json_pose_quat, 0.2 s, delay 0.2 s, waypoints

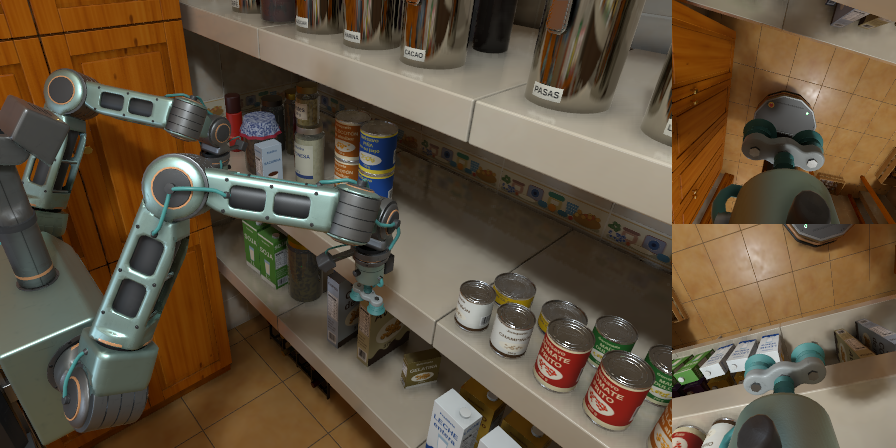R 508 -382 545, 0 0 -100, 0 100 0, 40. L 480 127 536, 0 0 -100, 0 -100 0, 40. Camera 23 -866 1164, 54 64 -55, 77 -63 2
{"right": {"position": [0.508, -0.382, 0.545], "rotation": [0.000, -0.001, -1.000, -0.001], "gripper": 0.040}, "left": {"position": [0.480, 0.127, 0.536], "rotation": [0.000, 1.000, 0.000, 0.000], "gripper": 0.040}}

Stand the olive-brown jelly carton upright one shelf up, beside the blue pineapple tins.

{"right": {"position": [0.509, -0.382, 0.489]}, "left": {"position": [0.479, 0.128, 0.481]}}
